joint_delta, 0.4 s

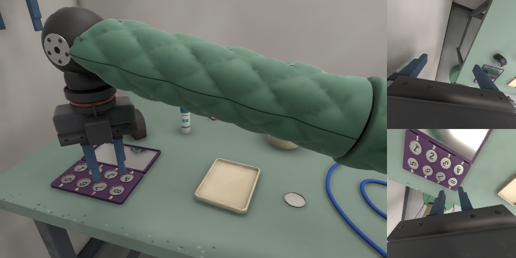R joints 53 28 -78 122 59 -101 52, 536 23 864, 0 0 -100, 58 -81 0, 31. L joints 120 -24 133 100 64 59 122, 792 399 1060, 0 0 -100, 0 -100 0, 110. Torso joints 738. Camera 245 -208 1131, 84 23 -49, 25 -97 -1

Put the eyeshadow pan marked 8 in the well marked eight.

R576505470552572500570500
